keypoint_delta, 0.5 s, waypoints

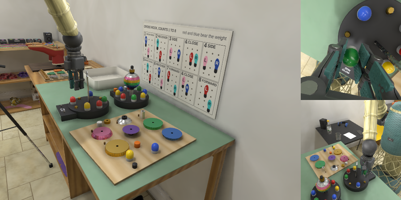R -357 357 983, 0 100 -1, 81 0 -59, 24. Camera 1305, 2 39 92, 100 -5 0

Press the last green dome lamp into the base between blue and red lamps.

R506528535521500488482500516
